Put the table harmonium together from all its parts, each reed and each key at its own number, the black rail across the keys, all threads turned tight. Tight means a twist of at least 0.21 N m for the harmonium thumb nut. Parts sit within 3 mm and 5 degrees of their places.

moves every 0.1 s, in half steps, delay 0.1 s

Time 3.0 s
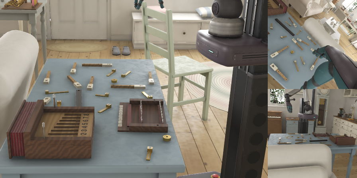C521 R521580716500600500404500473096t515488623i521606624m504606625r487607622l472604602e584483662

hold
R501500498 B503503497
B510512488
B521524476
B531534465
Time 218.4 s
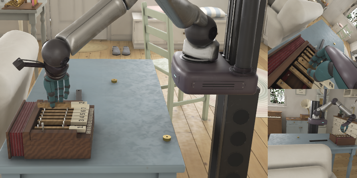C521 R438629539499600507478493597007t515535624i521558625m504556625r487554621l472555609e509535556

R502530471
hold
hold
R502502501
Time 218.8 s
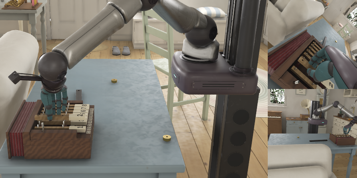C521 R438634531499600507478493597007t515535624i521558625m504556625r487554621l472555609e508543551

hold
hold
hold
hold
hold
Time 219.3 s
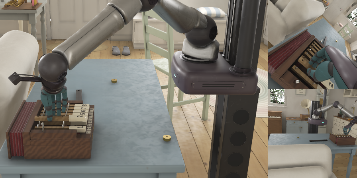C521 R438635531499600507478493597007t515535624i521558625m504556625r487554621l472555609e508543551

R502498504
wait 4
R505498504497502500500
R506498505496506499500
R506500505
R505502504
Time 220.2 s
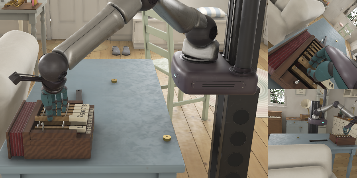C521 R438635531499600506479494597007t515535624i521558625m504556625r487554621l472555609e508543551

R503506502
R503508502
R502510501
R502512501
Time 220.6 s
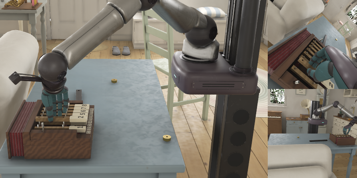C521 R439635532499600505480495598007t515535624i521558625m504556625r487554621l472555609e508543552

R502512501
R503510502
R503508502
hold
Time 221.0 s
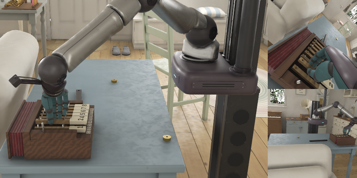C521 R439637531499600505480495598007t515535624i521558625m504556625r487554621l472555609e507544551

hold
R500500503
hold
hold
Rt500507498i500495498m500499500r500499500
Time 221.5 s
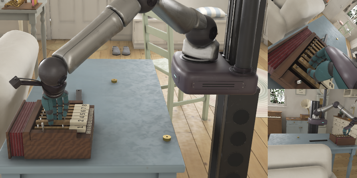C521 R439639532499600505480495598007t515535624i521558625m504556625r487554621l472555609e507545551

R502496501t500501500i500499500m500500501r500500501
R502494501t500498500i500502500m500502500r500502500l500502500
R502490501t500497500i500503500m500503500r500504500l500504500
R503476502m500503499r500503499
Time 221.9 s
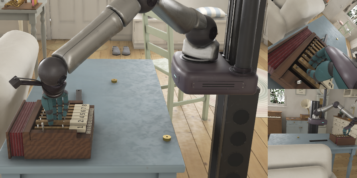C521 R439638532499600505480495598010t515533624i521559625m504557626r487555622l472555609e507545551

R503462502
R503450502m500503500r500505500l500506500
R503446502r500505500l500506500
R502458501e501484511
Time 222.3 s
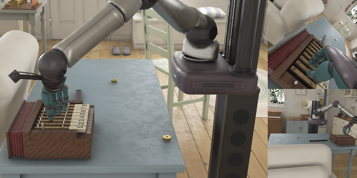C521 R439633532499600505480495598015t515532624i521562625m504561625r487560621l472561609e508542552

Rr500502500
hold
Ri500501500
hold
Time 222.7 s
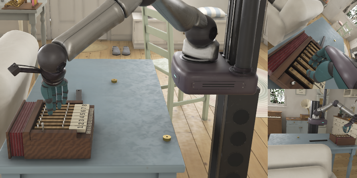C521 R439629531499600505480495598016t515531624i521562625m504562625r487563621l472565609e508540553

hold
R502494504
R502486504e500488500
R502470504e500474500
R502452501e500458500
R502438501e500446500
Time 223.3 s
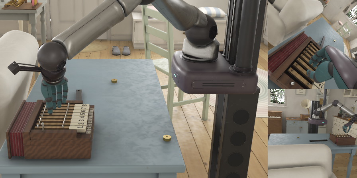C521 R439628532499600505480495598016t515531624i521563625m504562625r487563621l472565609e508538554

R502428501e502438501
R503428502e500436500
R503430502e500436500
R503432502e500438500
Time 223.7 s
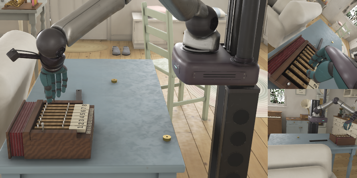C521 R439619532499600505480495598016t515531624i521563625m504562625r487563621l472565609e509529554

R502438501e500442497
R500438503e500442497
R500436503e500440497
R503434502e500438500
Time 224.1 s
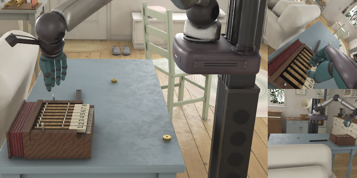C521 R439608532499600505480495598016t515531624i521563625m504562625r487563621l472565609e509520554

R503436502e500440500
R503440502e498442499
R502448501e497448498
R502462501e495460496
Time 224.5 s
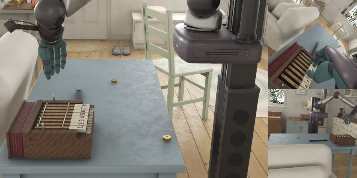C521 R439599532499600505480495598016t515531624i521563625m504562625r487563621l472565609e509510554

hold
hold
hold
hold
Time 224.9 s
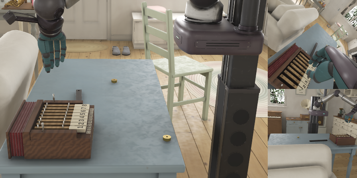C521 R439594531499600505480495598016t515531624i521563625m504562625r487563621l472565609e508505553

hold
B507499500
B520498500
B535497500
B542497499
